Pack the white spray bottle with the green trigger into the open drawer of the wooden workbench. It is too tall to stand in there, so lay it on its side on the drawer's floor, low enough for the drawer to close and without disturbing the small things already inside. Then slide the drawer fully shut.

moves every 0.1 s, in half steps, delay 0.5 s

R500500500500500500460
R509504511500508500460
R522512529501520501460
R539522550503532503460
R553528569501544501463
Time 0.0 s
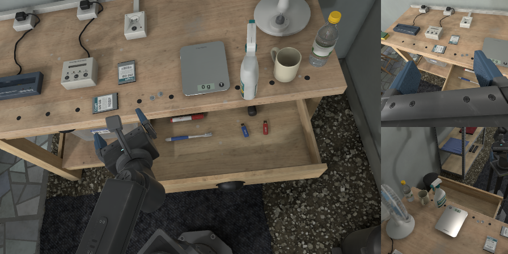C565 R442644318455533583587494549094

R564534578500552500500
R568536583500556497500
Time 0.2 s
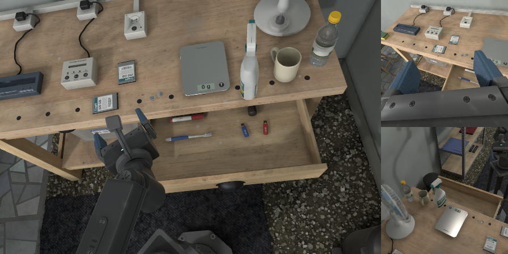C565 R443644318456532584587494548093

R569538581497556494500
R568536580497556492500
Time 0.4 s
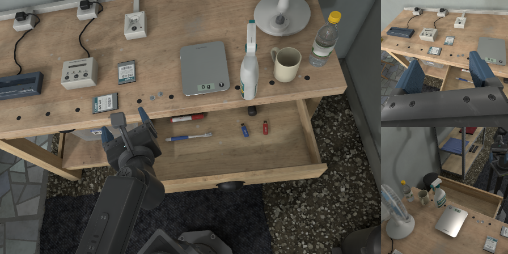C565 R445645321461532586590494543080

R566534576495556490500
R563532573495556487500
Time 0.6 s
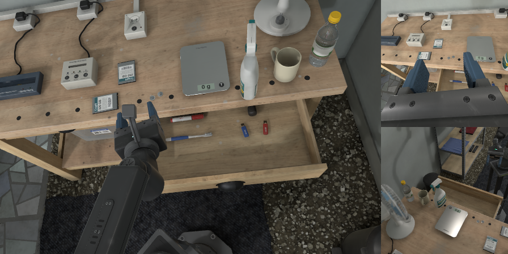C565 R452649330479531593597495524057

R562532569494556486500
R559530566495556485500
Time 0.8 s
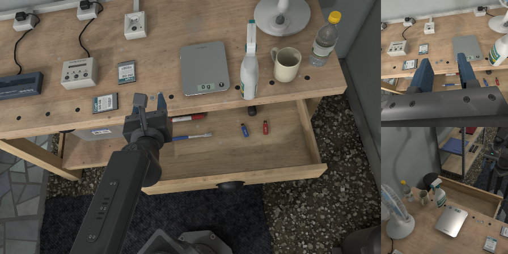C565 R459653339498532595600494504043

R557528565497556483500
R556528563498556485500
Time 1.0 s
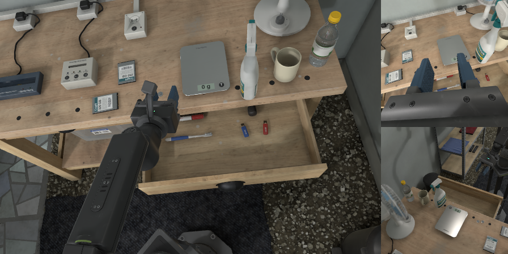C565 R466657347518533593598490484043

R554526559501554484500
R550526555502554486500
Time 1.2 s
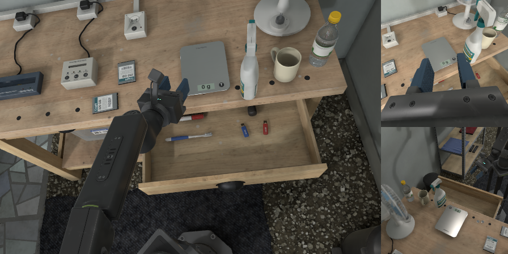C565 R473660355538534586592485465043

R547524552505554488500
R546524551510554490500
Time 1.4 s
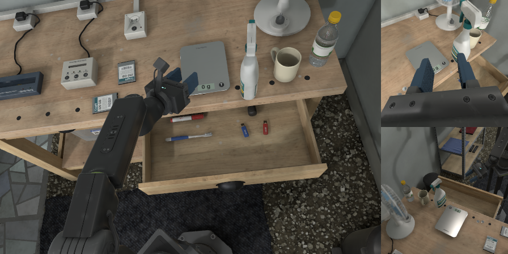C565 R479663362557533576582480447043

R544522547514554491500
R541522544518554492500
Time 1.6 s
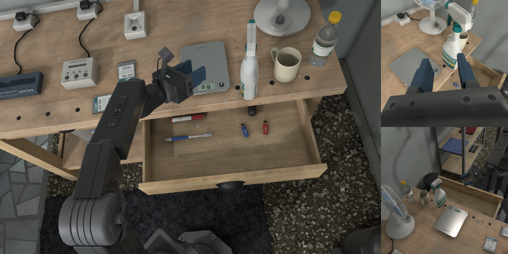C565 R485666369573530562569475432043

R537520540523548496500
R530516536525542499500
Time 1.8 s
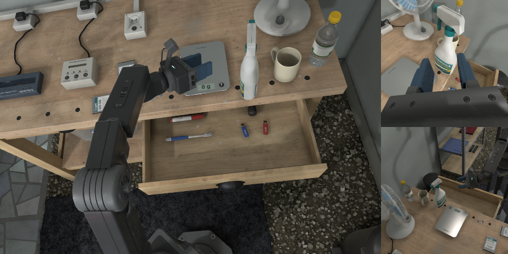C565 R490669374585525547552473419043

R524512527527534500500
R518510519524524501500
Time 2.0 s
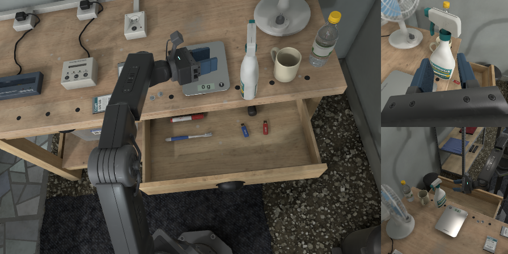C565 R495672380593521530534475410043

R510504512517514499500
hold
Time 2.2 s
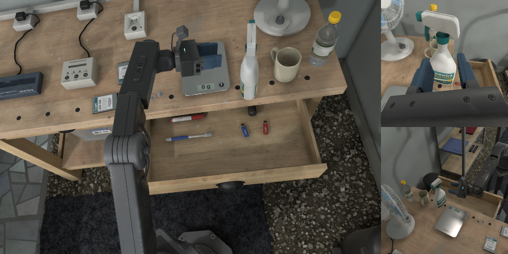C565 R499674384598517512515480403043

hold
R500500500
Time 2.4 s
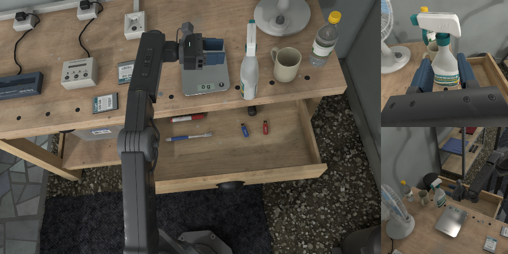C565 R502676388599517499501490401043

hold
R503500500
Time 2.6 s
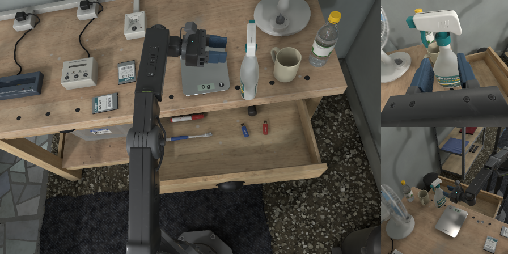C565 R503677389598518492493498400043

R520502499
R539506496
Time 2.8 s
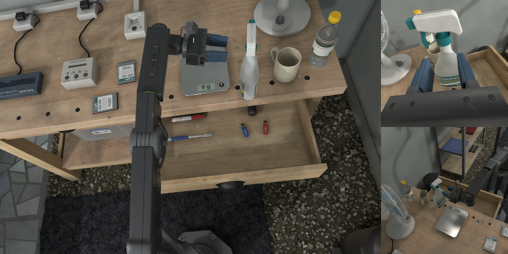C565 R504677390598517491491500400043

R552510494500502500500
R555508494
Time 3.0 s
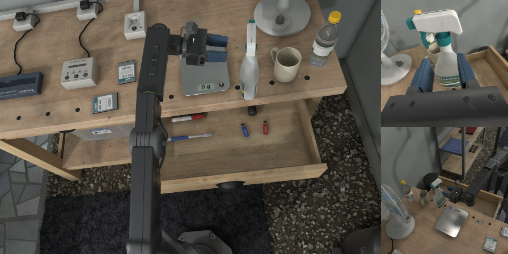C565 R504677390598517492492500400043

R549508494
R542506496
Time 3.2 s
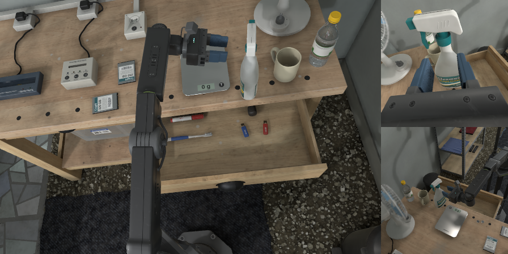C565 R504677390598517492492500400043

R538506497
R535506497
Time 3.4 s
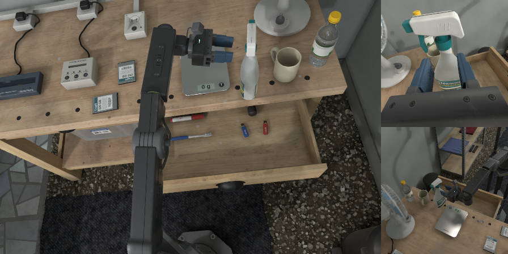C565 R509678389598517492492500400043

R521504498
R508502500
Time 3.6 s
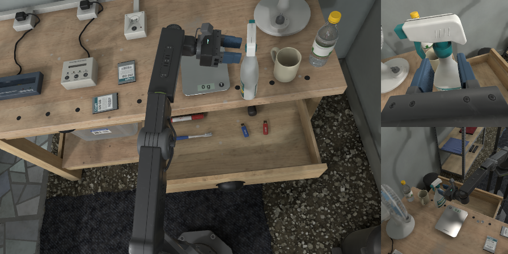C565 R515679389598517491491500400043

hold
hold
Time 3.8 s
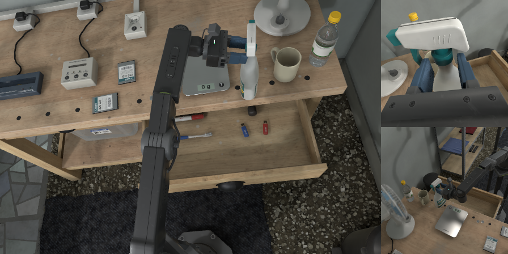C565 R519679388598517491491500400043

hold
R499500499500500500460
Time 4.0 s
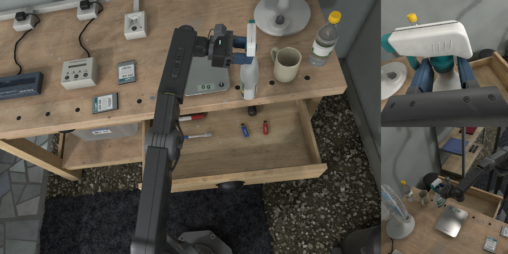C565 R523680388598517491491500400043

R500500500500500500460
R500500500500500500460
hold
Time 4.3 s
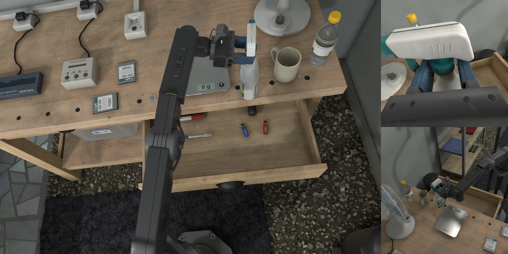C565 R523680388598517491491500400043

hold
hold
hold
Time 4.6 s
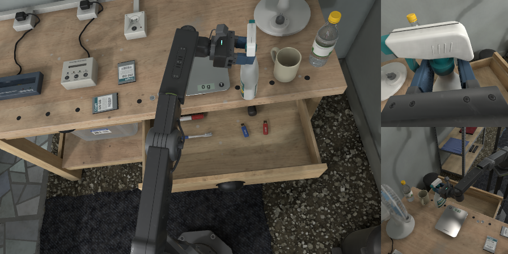C565 R523680388598517491491500400043

hold
R500500500500500500463
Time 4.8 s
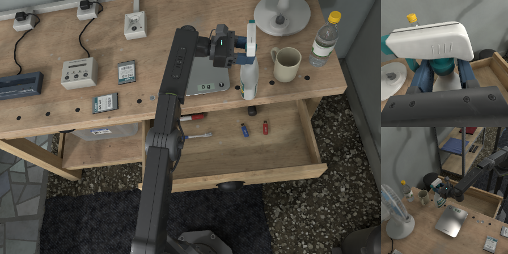C565 R523680388598517491491500400043

hold
R500492500
R500472500
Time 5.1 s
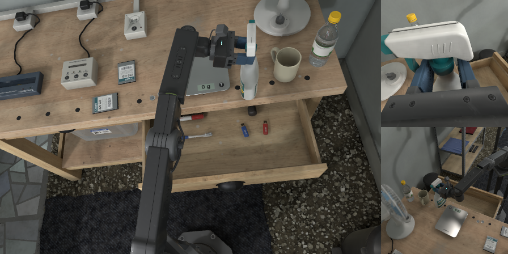C565 R523680388598517491491500400043

R493452490501498501500
R481438471
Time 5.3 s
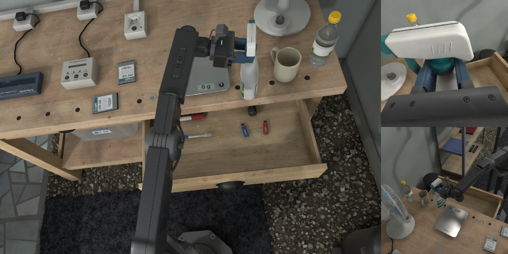C565 R523680388598517491491500400033

R464448453501496501500
R455474436502494504500
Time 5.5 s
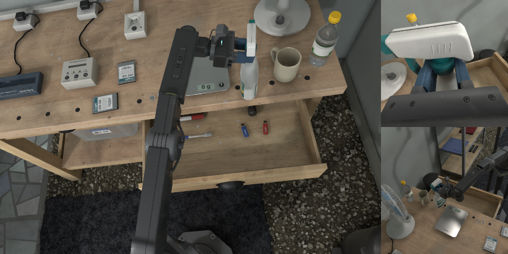C565 R523680388598517491491500400033

R451496427500494506500
R446508423499494507500
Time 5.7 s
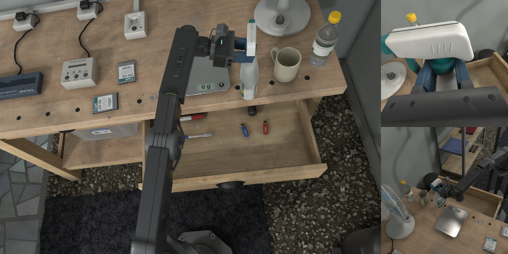C565 R523679388598518491491499400033

R443512420499494507500
R445522421500494506500
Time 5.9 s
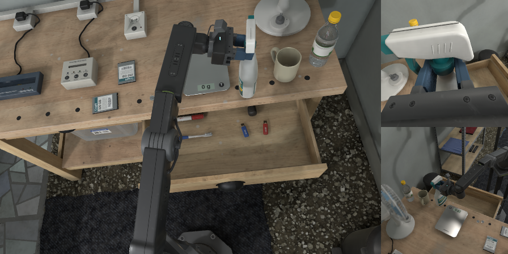C565 R522674386598518492492500400033

R449530425500496506500
R452540431500496506500
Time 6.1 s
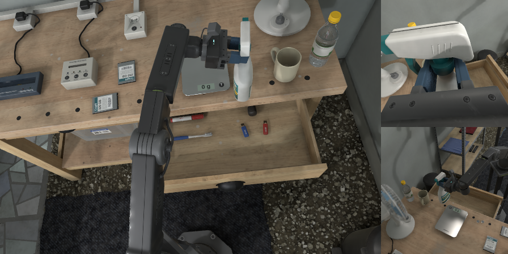C565 R517670379598520495494500400033

R454548435500496506500
R457556441500496506500
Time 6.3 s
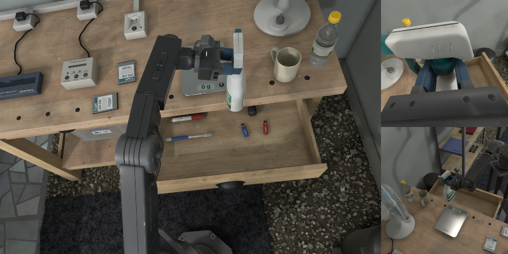C565 R511671371597522497497500400033

R461560445499496504500
R463562449500496503500
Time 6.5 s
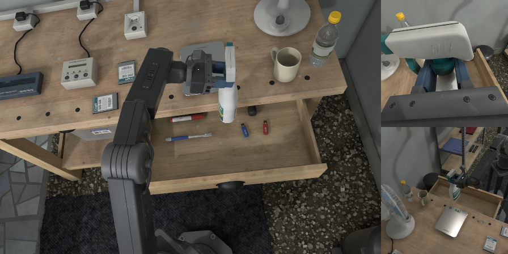C565 R505674362597524500500499400033

R464558450500496503500
R469548457499498504500
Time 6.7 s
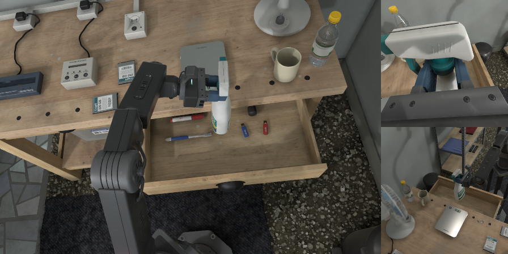C565 R500678355596527502502500400033

R478536468499498504500
R488518483
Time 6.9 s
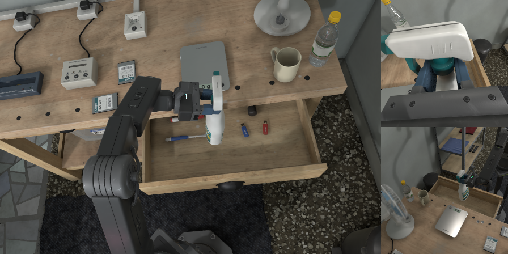C565 R497683349596528503503500400033

hold
hold
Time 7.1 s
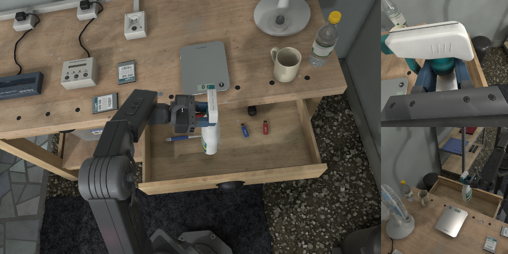C565 R492691342595529505505500400033

R500500500
R500520500
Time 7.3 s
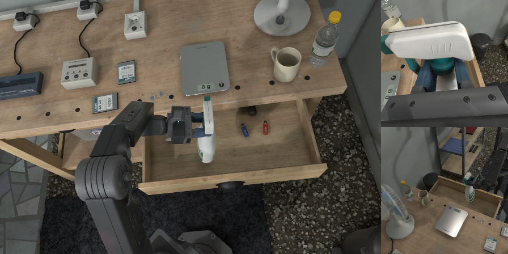C565 R489697337595531506507500400033

R500544500
R500560500
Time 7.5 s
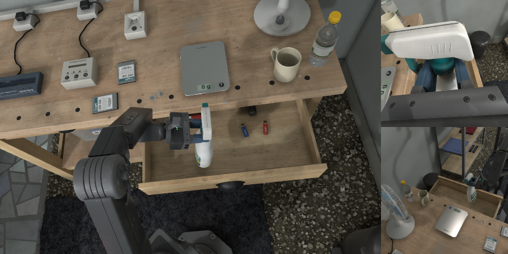C565 R487699335595532507507500400033

R497566500
R497560500
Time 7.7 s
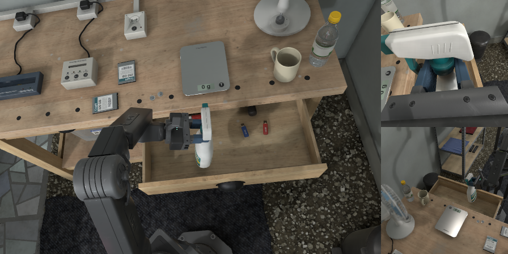C565 R487699335595532507507500400033

R500548500499500501500
R508532500500500506500
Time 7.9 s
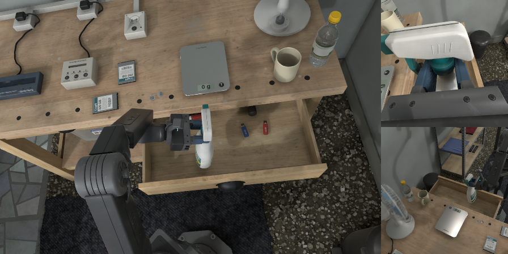C565 R487703335595532507507500400033

R516520501499500510500
R524510501498500511500
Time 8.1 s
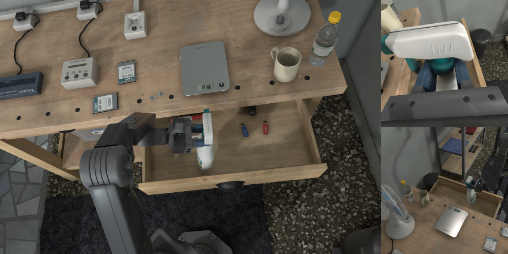C565 R487710335595531507507500400033

R531504502498500514500
R541502503501500517500
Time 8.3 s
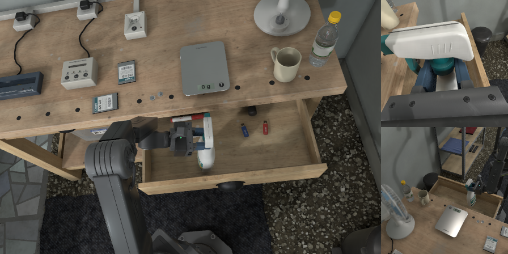C565 R487716335595531507507500400033

R551504504499500518500
R569510505499500521500
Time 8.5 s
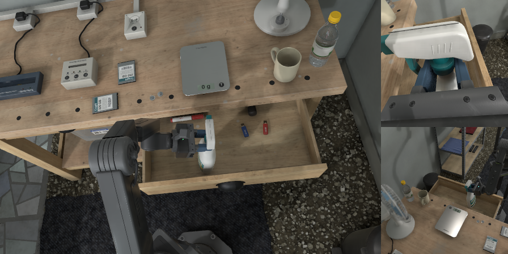C565 R488719336594534507507500400033

R584518504498500526500
R589524504498500526500
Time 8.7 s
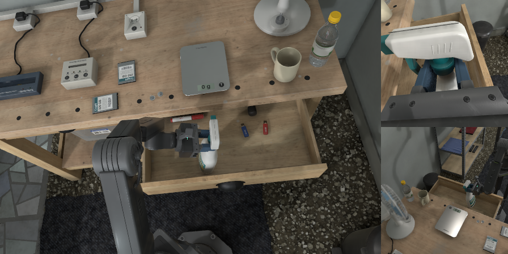C565 R491720336592538507507500400033

R589530507498500526500
R587538507500500527500
